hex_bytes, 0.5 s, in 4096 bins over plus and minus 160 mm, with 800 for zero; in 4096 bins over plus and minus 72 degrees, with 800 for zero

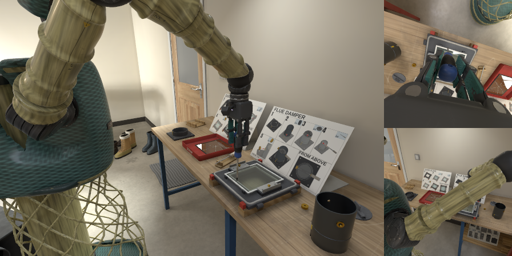R 152 312 731, -1 100 0, -43 -1 90, 31. Base. Camera 568, -2 33 94, 100 6 0

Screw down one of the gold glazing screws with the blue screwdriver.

44552A8028007FD80DCE1800800800
